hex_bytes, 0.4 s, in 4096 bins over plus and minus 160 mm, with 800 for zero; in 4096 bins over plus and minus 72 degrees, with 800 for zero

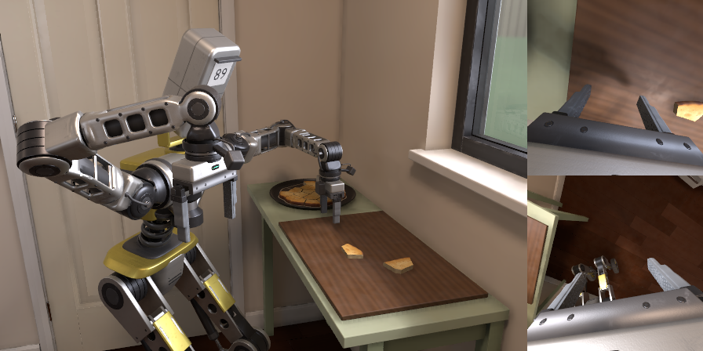R -104 333 770, 0 100 0, -58 0 -81, 110. L 204 587 1409, 2 100 -1, 30 -1 -95, 82. Base. Camera 650, -1 31 95, 100 2 0

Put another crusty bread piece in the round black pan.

8008008008008008000007ADDCE85D8107F3953416800800800
